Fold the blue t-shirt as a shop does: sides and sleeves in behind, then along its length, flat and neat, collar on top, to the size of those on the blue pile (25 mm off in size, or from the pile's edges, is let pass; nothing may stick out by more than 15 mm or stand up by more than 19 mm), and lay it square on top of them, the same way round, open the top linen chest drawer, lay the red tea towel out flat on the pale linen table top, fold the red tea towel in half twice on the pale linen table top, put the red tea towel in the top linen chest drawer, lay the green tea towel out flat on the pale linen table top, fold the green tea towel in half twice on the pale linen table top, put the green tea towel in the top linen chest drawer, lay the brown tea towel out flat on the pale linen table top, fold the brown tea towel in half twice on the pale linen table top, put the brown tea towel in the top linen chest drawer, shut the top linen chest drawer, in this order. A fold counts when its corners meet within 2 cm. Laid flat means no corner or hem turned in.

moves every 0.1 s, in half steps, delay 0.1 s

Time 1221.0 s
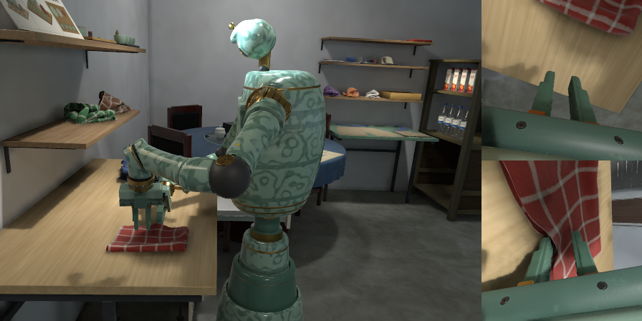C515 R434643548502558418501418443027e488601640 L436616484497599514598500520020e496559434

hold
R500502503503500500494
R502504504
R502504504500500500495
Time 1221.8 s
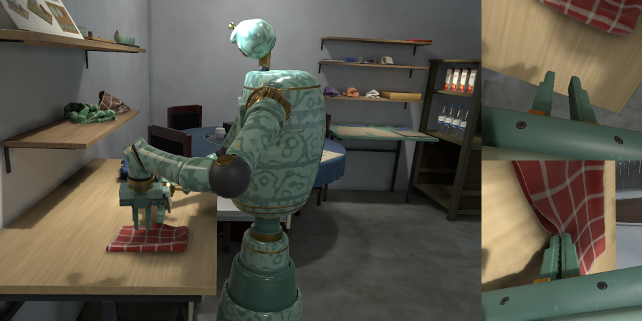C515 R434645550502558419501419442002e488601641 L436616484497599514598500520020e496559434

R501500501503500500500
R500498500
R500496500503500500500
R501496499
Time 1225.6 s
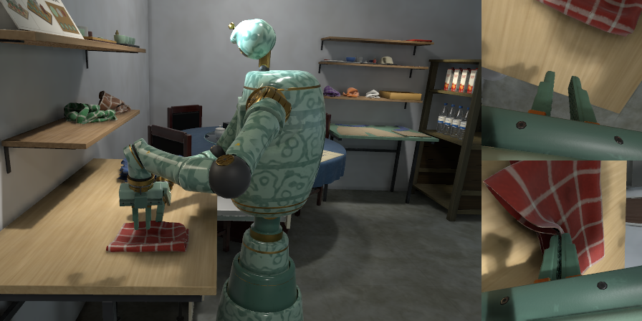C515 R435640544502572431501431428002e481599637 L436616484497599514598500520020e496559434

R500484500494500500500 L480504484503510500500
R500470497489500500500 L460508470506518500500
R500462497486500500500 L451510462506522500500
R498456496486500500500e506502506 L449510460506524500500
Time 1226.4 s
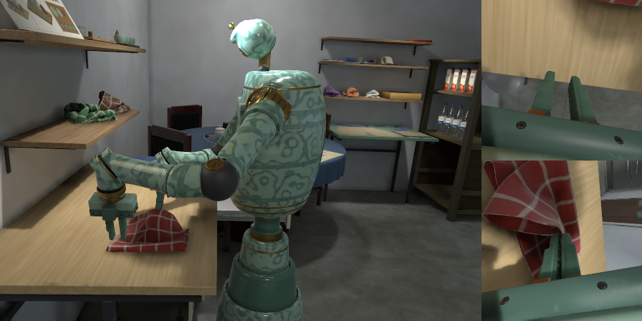C515 R435626541501565424501424435002e479598637 L420620471503598520600499493020e486563441

R503446456 L451512459504522501500
R503450456 L451510459504524501500
R502454455 L449508460504524501500
R502460455 L454508464504522501500
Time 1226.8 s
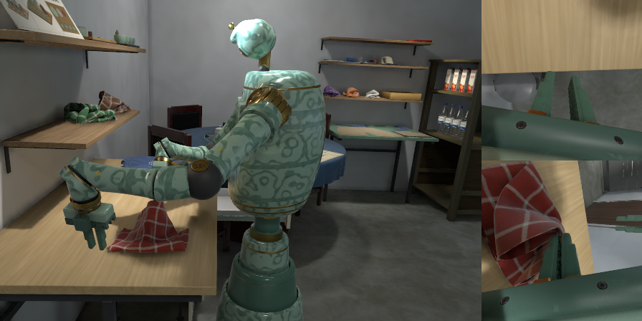C515 R435615532502564424501424436002e473595631 L409622462507597524597499476020e476565448

R502460452 L471506478501514501500
R503460450 L490502490
R504464449
R503468448
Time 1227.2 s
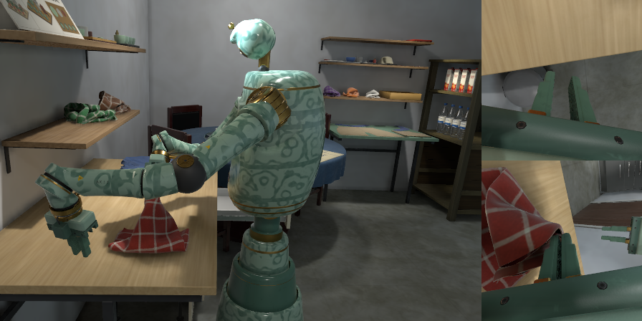C515 R435607521502564424502424436002e468592622 L404624458509596525595500468020e471564452

R502478449e492490451
R502484452
R503494453
R502502455
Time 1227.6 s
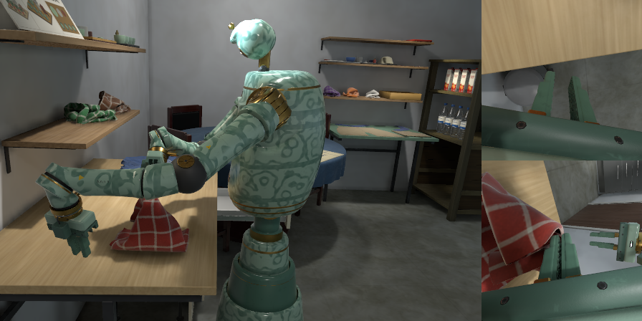C515 R435603510502564424501424436002e467589612 L404624458508597525595500468020e471564452

R502512455
R502520455
R502526458
R500534459
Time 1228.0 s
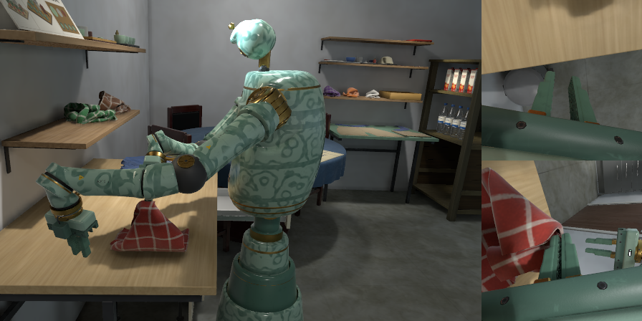C515 R435606500502565424502424435002e468588603 L404624458508597525595500468020e471564452

R500542459
R500544462
R501528476
R501510493
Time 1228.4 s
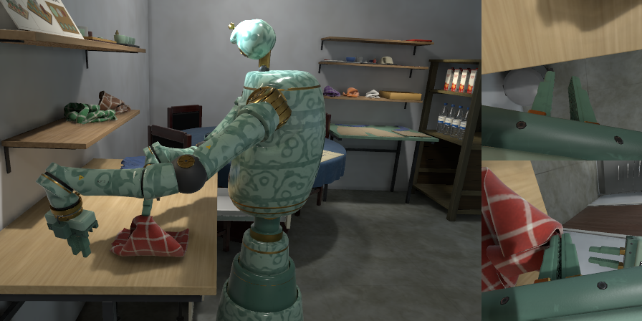C515 R436615492502564424502424436002e470587596 L404624458508597525595500468020e471564452

hold
hold
hold
hold
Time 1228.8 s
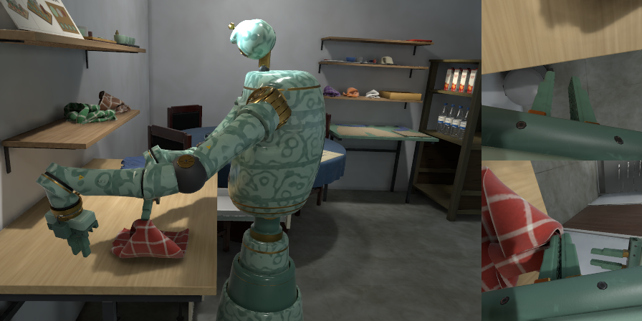C515 R436615492502564424502424436002e470587596 L404624458508597525595500468020e471564452

hold
hold
hold
R502488518506500500500 L490498531494494506503
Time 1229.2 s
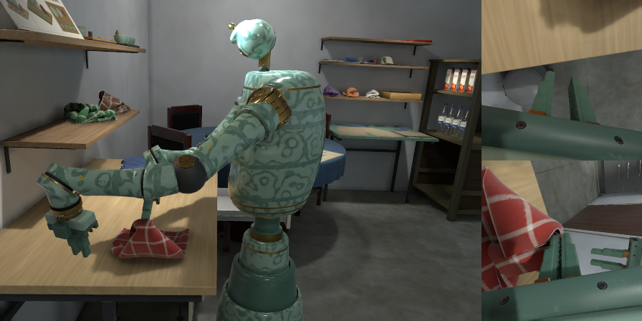C515 R436615492502564424502424436002e470587596 L404624458508597525595500468020e471564452

R501478537510500501500 L478496561489488512504
R501474545511500500500 L474496574488484513500
R501480545511500500500 L476494571488484513500
R500488541514500500500 L478496567488484513500
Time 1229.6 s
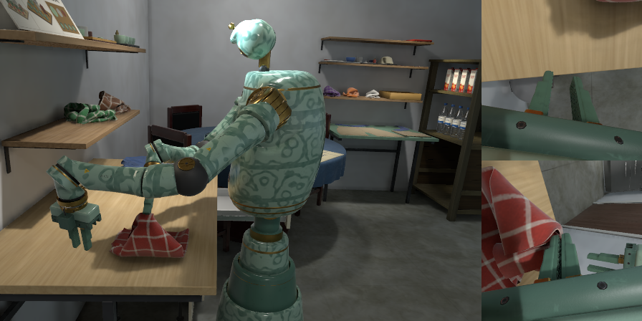C515 R436611499501569428501428431002e468587602 L399623470499598518597505476024e471566453

R500496541514500500500 L480496564488484516504
R500502541513500501500 L480496564488484516500
R501508542513498501500 L483498564488486513500
R500516541513498498500 L486496561488486513500
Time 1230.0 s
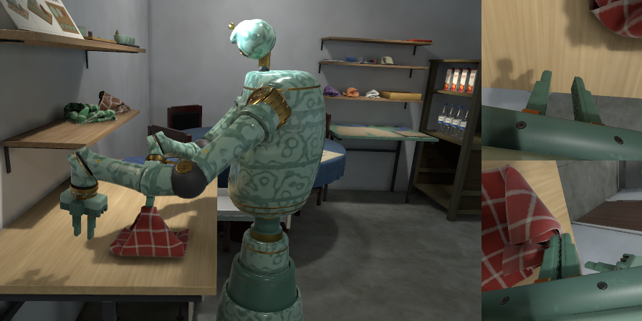C515 R435611508501576435502435424002e465587607 L395623484487599507598514487028e470569457

R500524538513500498500 L490498560489486514500
R500528538513500501500 L496498557493488510500
R502532538513500501500 L500498558497492503503
R501530537511500500500 L501498557500496500500
